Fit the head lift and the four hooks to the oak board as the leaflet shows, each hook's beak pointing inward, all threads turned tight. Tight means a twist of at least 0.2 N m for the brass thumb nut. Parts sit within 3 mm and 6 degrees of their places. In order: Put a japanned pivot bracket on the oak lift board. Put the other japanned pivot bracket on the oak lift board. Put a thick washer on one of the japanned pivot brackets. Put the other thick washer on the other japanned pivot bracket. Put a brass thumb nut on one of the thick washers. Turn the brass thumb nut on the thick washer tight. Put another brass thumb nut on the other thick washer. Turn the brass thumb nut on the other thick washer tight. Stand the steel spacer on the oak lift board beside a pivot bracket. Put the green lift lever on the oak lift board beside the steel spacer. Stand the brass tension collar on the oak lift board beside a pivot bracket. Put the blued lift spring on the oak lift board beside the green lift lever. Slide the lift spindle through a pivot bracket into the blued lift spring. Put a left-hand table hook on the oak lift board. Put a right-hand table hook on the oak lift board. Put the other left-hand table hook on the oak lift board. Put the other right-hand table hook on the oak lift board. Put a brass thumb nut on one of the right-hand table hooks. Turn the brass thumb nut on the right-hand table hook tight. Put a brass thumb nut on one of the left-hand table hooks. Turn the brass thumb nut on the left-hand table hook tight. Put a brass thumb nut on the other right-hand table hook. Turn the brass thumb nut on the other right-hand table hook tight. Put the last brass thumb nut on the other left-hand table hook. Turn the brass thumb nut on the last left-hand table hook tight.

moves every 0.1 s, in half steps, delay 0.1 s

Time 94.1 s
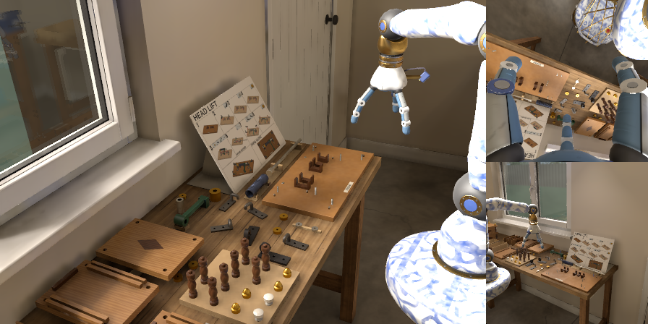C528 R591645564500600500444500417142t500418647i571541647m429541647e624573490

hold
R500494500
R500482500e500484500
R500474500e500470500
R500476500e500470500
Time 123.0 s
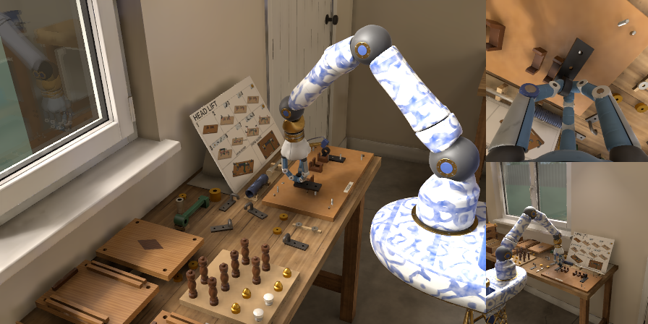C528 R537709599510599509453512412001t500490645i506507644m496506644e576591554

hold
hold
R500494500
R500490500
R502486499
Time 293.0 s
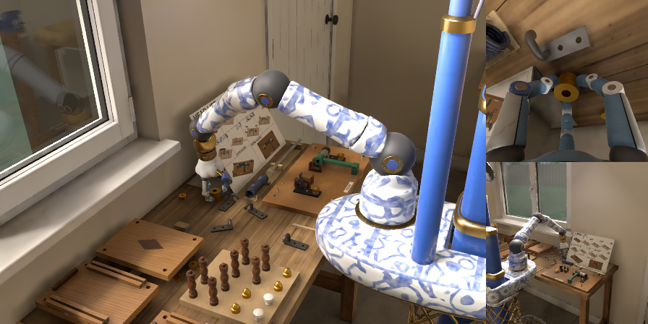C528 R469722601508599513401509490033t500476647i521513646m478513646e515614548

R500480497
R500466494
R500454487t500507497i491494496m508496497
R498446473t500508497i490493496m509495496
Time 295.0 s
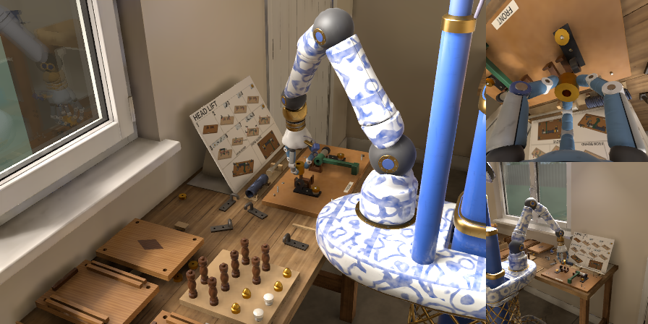C528 R541702607508599512401509494033t500477647i522513647m479513646e551579549

R617500537
R609512534499502498500
R594526528
R568540522502502499500
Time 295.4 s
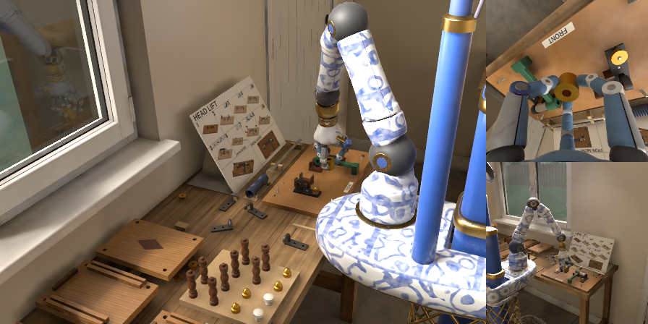C528 R566704615508599512400509496033t500477647i522512647m479513646e561577556

R544546512
R524538506
R508524504
R500510500
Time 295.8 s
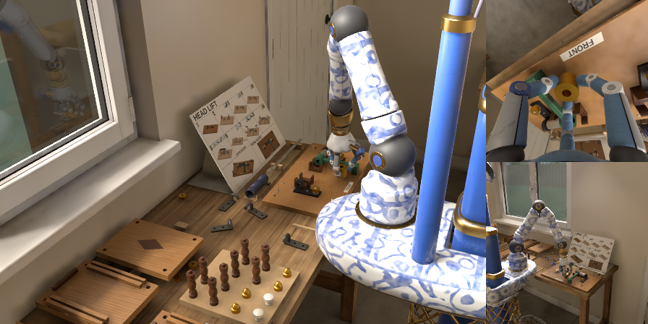C528 R574714617508599512400509496033t500477647i522512647m479513646e564581567

hold
hold
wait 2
R498500501
Ri488493495m510493496
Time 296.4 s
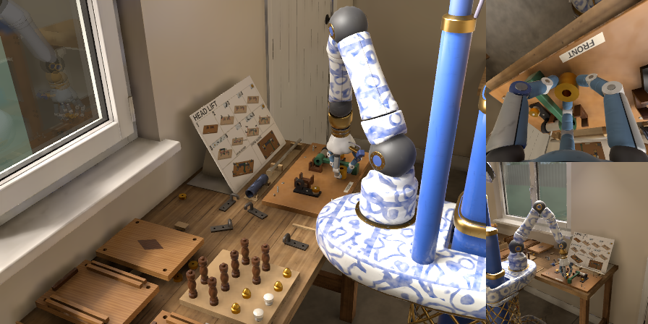C528 R574714617509599512400509496033t500477647i522512647m479513646e564582568

R496502501
R496504501
R497506500
R500508500
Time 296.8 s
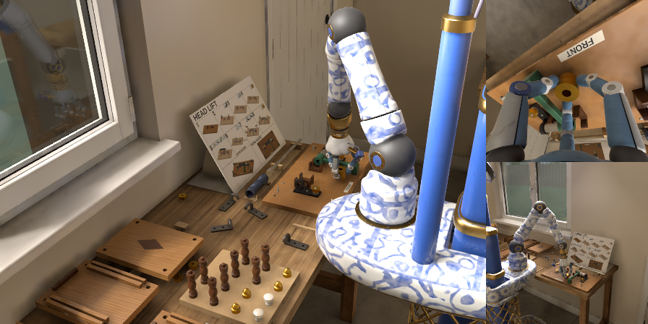C528 R573715618509599512400509496033t500477647i521513647m479513646e563583569

R500508500
R499508498
hold
R500496500
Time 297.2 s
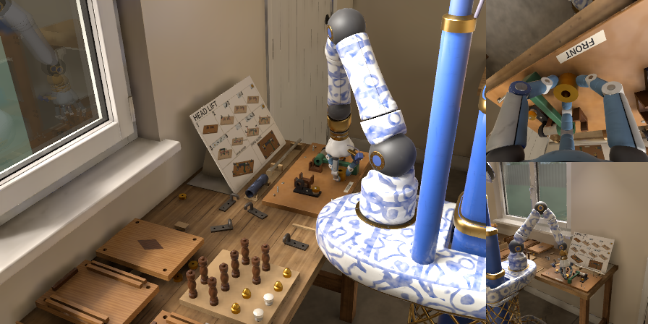C528 R573717618509599513400509496033t500476647i521512646m478512646e563584571

hold
hold
hold
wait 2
R500500500t500504499i494496498m506497498
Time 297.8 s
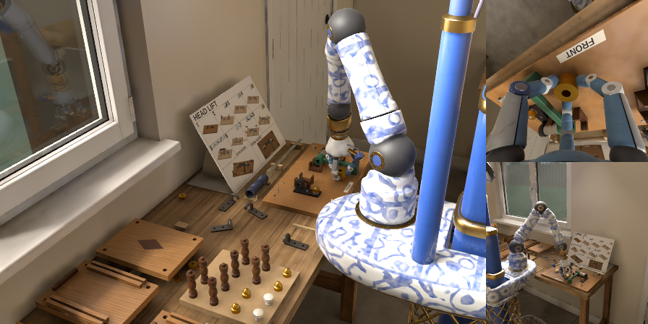C528 R573717618509599512400509496033t500476647i521513647m478512646e563584570

Rt500499500i499500500m501500500
Ri501500500m499500500
R500500497t500499500i502501500m499501500
Rt500499500m498501500
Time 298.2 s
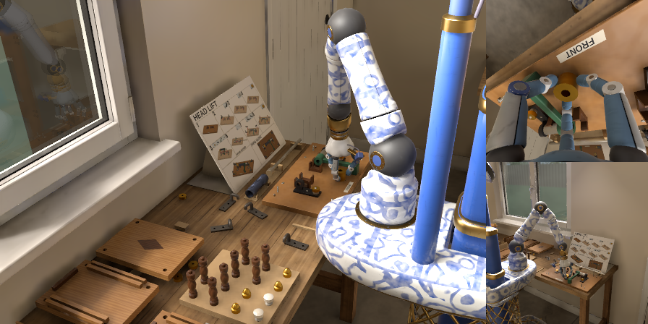C528 R573717618509599512400509496036t500474647i522513647m476513647e563584570

Rt500498500i502502500m498501500
Rt500494500i505503500m495503500
Rm496503500
Rm498502500
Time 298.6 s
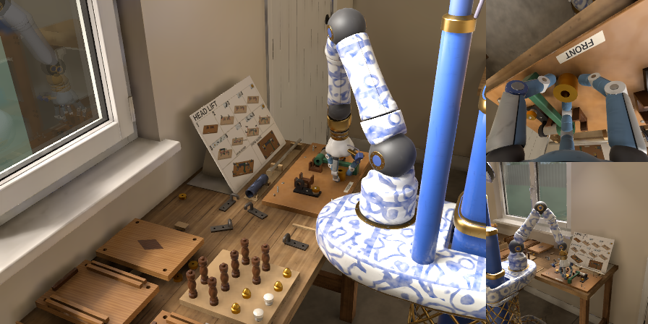C528 R573717617509599512400509496045t500470647i525516647m473515647e563583570

Ri502500500
hold
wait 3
R500492500
R498486501500500497500
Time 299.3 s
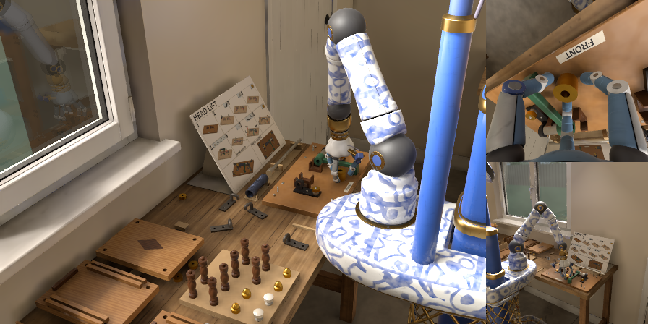C528 R573717617509599512400509496049t500468647i528516647m472516647e563583570

R494482500498500491500
R490478501497502484500t500498500i501501500m499501500
R483480499497502474500t500496500i503502500m497502500
R480484498497502466500
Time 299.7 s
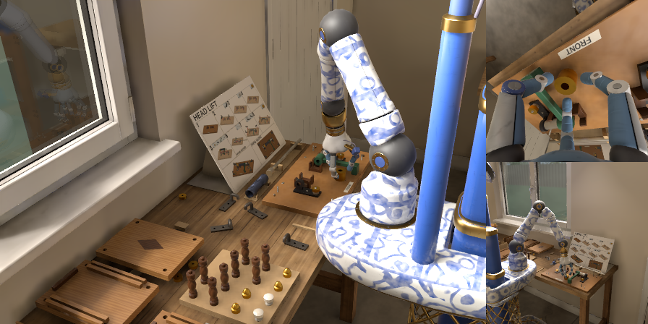C528 R572712617517598511402518497050t500467647i529516647m471517647e557583566

R476490499498502460500
R474494501497504456500
R474494501497504456500
R474494501497502456500e411576468
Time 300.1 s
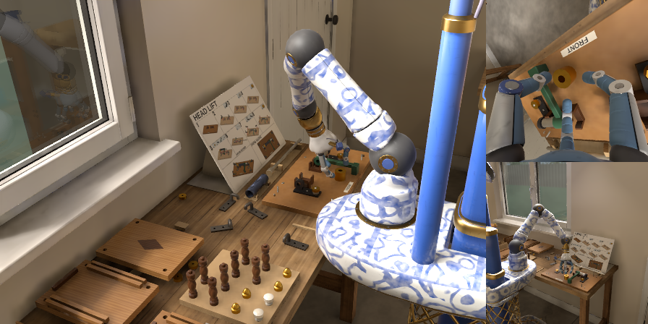C528 R568710617546588508411546498056t500464647i531518647m469518647e536592558

R476494499497502456500e420580473
R476496499498502457500e434580480
R480498498498502460500e446580488
R486500499498502463500
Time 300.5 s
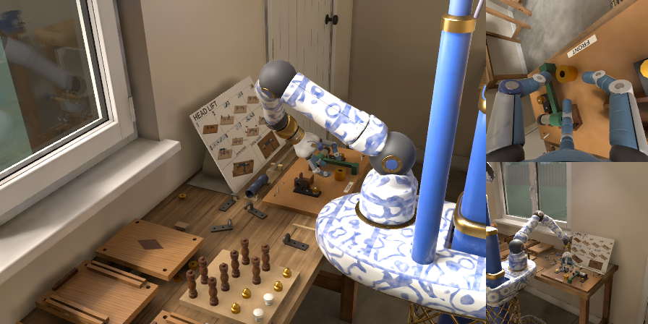C528 R563708617572569506431572498056t500464647i531518647m469518647e519609552

R496506501497502471500
R506510500496502480500
R511508501498502488500
R511508501
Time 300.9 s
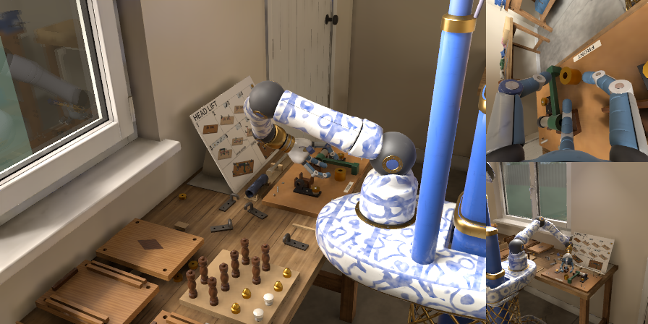C528 R563708617584554503446584498056t500464647i531518647m469518647e512622552

hold
hold
R502500499
hold
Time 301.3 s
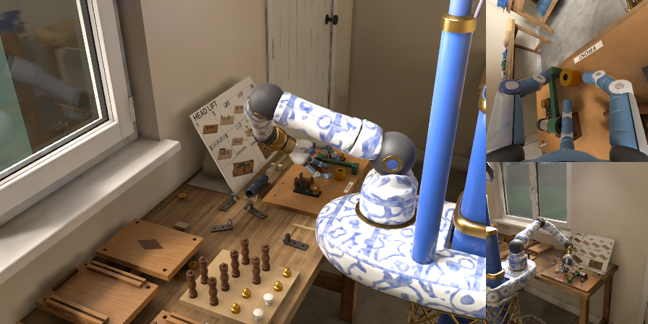C528 R564709617585553503447585498056t500464647i531518647m469518647e511624553

R503500500
R504502502
R510506502m500500499
R521512503
R531518506m498501500
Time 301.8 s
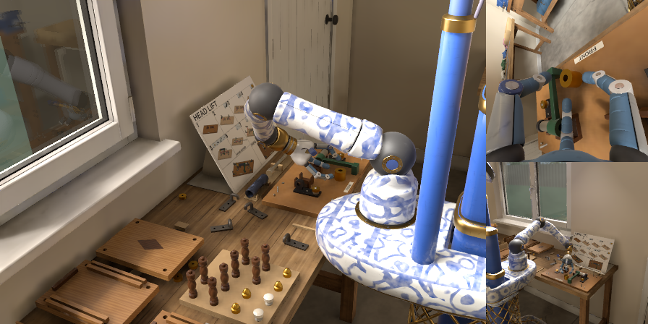C528 R565710617585553503447585498054t500464647i531518647m471517646e511624553

R534522506m496503501
R532524504m495506502
R524522504m495508502
R517518501t500504499i497498499m503506501
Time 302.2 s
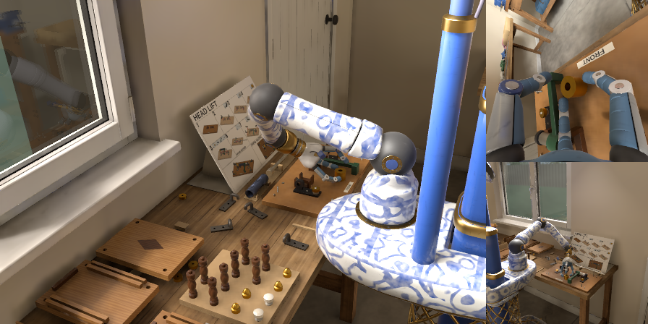C528 R572713618584554504446584499054t500464647i531518647m468510646e512625555

R510514502t500506499i495497499m508504500
Ri495497500
Rt500504500i496498500m508504500
Rt500504500i496498500m507503500
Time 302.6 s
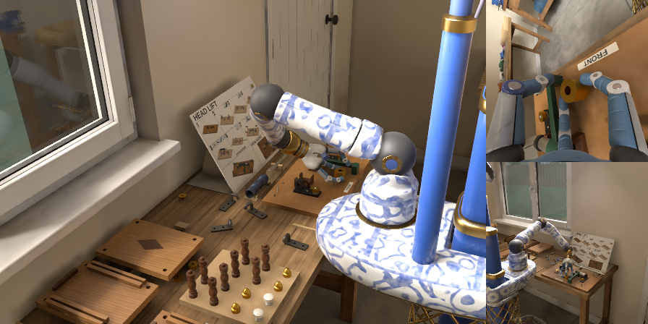C528 R574714618584555504445584500044t500469646i527516646m474508646e512625556

Rt500504500i500501500m501505500
Rt500504500i500501500
R498504501497498497500t500504500
Rt500504500
